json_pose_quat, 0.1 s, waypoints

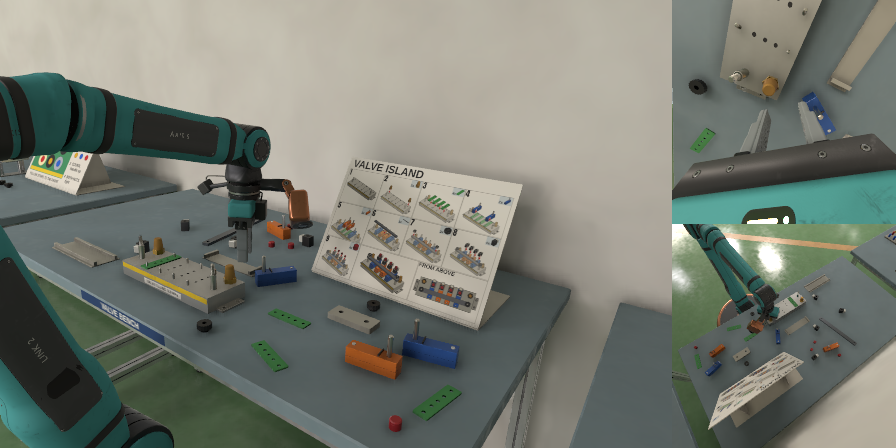R 396 -32 98, 0 2 -100, 91 42 1, 40. Camera -385 -568 469, 88 37 -31, 40 -92 4
{"arm": {"position": [0.396, -0.032, 0.098], "rotation": [0.006, -0.541, -0.841, -0.009], "gripper": 0.040}}

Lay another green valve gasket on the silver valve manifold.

{"arm": {"position": [0.358, -0.147, 0.098], "rotation": [0.000, -0.736, -0.677, 0.001]}}
